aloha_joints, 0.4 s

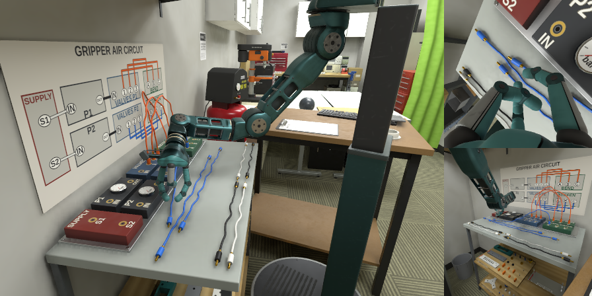R joints -44 34 64 65 -82 100, 342 483 927, -22 40 -89, 50 -74 -45, 28, tips 0 30 106, 16 9 152, -16 9 152. Torso joints 726. Base. Camera -162 966 1350, 52 -78 -36, -83 -56 0
[-0.772, 0.601, 1.111, 1.138, -1.437, 1.742, 0.19, 0.000, 0.030, 0.106, 0.016, 0.009, 0.152, -0.016, 0.009, 0.152, 0.726, 0.000, 0.000, 0.000]

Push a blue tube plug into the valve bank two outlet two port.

[-0.787, 0.630, 0.966, 1.201, -1.352, 1.679, 0.19, 0.000, 0.029, 0.105, 0.016, 0.009, 0.152, -0.016, 0.009, 0.152, 0.726, 0.000, 0.000, 0.000]
